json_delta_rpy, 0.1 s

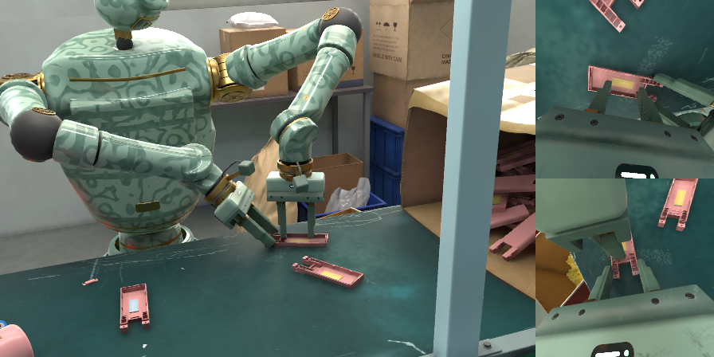R 476 227 17, 30 64 -71, 91 -42 1, 43. L 496 279 25, 0 -1 -100, -44 -90 1, 45. Camera 1409 -28 481, -91 25 -33, 28 96 -5

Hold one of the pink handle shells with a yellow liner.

{"right": {"grip": 0.30}, "left": {"position": {"x": 1.2, "y": -0.2, "z": -2.9}}}
